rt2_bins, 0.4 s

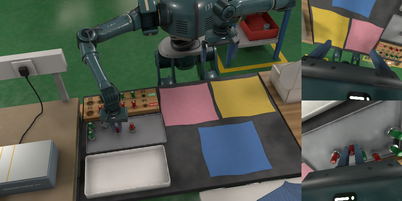R 482 -429 51, -1 0 -100, -14 -99 0, 16. L 416 23 314, 0 0 -100, 0 -100 0, 110. Base. Camera 1358 -334 1097, -70 5 -72, 15 99 -7

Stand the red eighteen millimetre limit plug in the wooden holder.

0 125 132 165 128 128 123 232 128 128 128 128 128 128 0 128 128 128
